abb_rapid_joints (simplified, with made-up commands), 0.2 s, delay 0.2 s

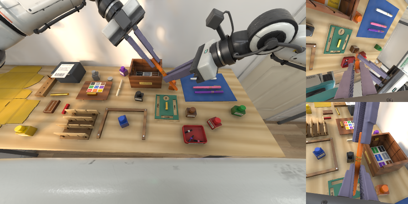R joints 87 57 -77 125 -88 54 3, 441 -59 181, 30 64 -71, 91 -42 0, 12. L joints 95 28 -81 76 -47 82 72, 466 -4 231, -29 -65 -70, 46 -74 49, 15. Torso joints 297. Base. Head 0 56. Camera 141 0 454, 56 0 -83, 0 -100 0
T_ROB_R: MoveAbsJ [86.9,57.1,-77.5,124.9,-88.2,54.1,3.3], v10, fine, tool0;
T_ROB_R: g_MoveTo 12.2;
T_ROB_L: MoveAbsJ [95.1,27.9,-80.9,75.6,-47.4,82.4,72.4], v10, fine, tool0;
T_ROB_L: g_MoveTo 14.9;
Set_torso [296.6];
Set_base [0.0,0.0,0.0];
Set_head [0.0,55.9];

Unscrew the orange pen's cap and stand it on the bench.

T_ROB_R: MoveAbsJ [87.0,57.0,-77.5,124.9,-88.2,54.3,3.7], v10, fine, tool0;
T_ROB_R: g_MoveTo 0.2;
T_ROB_L: MoveAbsJ [100.6,28.3,-89.8,75.9,-40.8,78.9,120.3], v200, fine, tool0;
T_ROB_L: g_MoveTo 0.0;
Set_base [-0.1,0.0,0.0];
Set_head [-0.1,55.9];
